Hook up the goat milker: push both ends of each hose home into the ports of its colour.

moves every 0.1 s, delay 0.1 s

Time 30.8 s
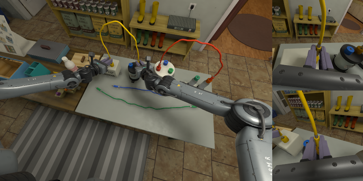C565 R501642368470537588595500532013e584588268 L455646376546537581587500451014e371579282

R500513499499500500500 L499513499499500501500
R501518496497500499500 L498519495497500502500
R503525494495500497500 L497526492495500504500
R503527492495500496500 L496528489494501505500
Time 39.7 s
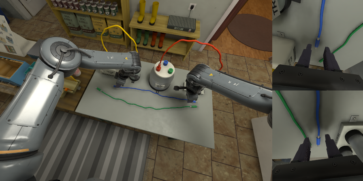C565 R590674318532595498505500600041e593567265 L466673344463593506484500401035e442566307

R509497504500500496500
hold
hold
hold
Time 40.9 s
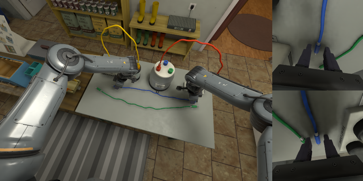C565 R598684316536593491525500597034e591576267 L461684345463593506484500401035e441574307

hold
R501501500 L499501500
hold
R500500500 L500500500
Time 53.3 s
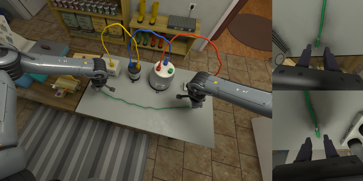C565 R593673306538593500499500600033e602565259 L433673336469593521445500417035e401564302

R503506500 L497506502
R505512500 L495512503
R507517500 L494517504
R508519500 L494519504
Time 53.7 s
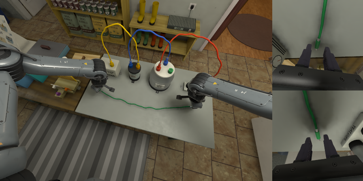C565 R595678306538593500499500600033e602568259 L431678337469593520445500417035e401566302

R507517500 L495517504e496516499
R506515500e503513498 L495515504e495515499
R505512500e505514496 L495512503
R504509500e503511497 L497509502
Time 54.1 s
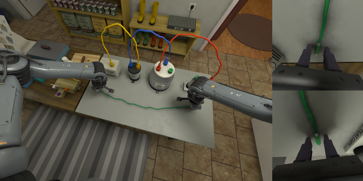C565 R598684306538593500499500600033e603573259 L429684339469593521445500417035e400572302

Re502506498
hold
hold
R500500499
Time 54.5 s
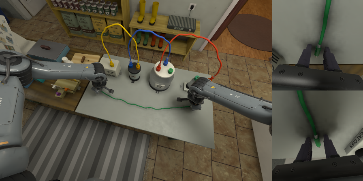C565 R598686306538593500499500600033e603575258 L429686339469593521445500417035e400573302

R500500500500500500466 L500500500500500500465
hold
hold
hold
hold
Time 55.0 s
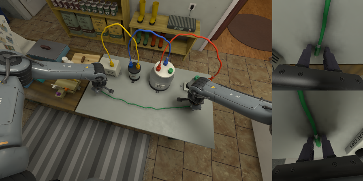C565 R598686306538593500499500600014e603575258 L429686339469593521445500417023e400573302

hold
hold
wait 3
R500496500 L501491500
R500491500 L504481500500499500500
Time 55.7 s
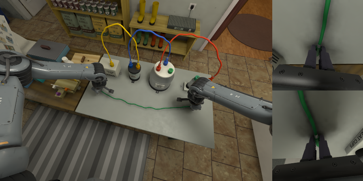C565 R598686306538593500499500600013e603575258 L429686339469593521445500417014e400573302

R500486502502502503500 L510473500501498497500
R500483503505505505500 L515470499501496493500
R500483502508508508500 L518472500500493489500
R500483503511511512500 L519475501500490485500
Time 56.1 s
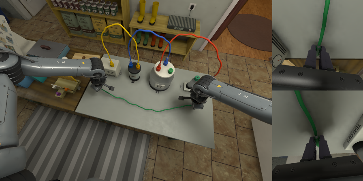C565 R598679307533594504504495600013e610571253 L434673338475595521449505414014e395566300

R500482505513513514500 L521475501501489481500
R500482505514514515500 L522475501502488480500
R500481505515514516500 L523476502502487479500
R502480504515514516500 L525477502502487479500
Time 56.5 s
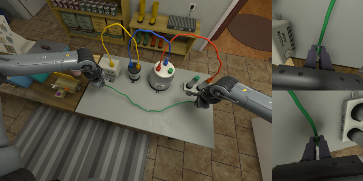C565 R598671309514597519527478594013e622569237 L443662339499598520468519407014e383564293

R502481504515515516500 L524478501502488479500
R502482504514515516500 L523479501501488479500
R502482503514514515500 L523480501501487479500
R502481504515514515500 L523481501502487479500
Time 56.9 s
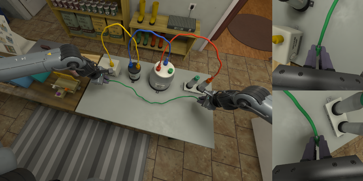C565 R599663310497592539553469578013e631571219 L454652340526593525495527404014e374566286

R503481503515515516500 L523482500502487479500
R503482502515515516500 L523483500502488479500
R503482503515514515500 L522483501502488478500
R503484502515514515500 L521484501502487478500e488505487
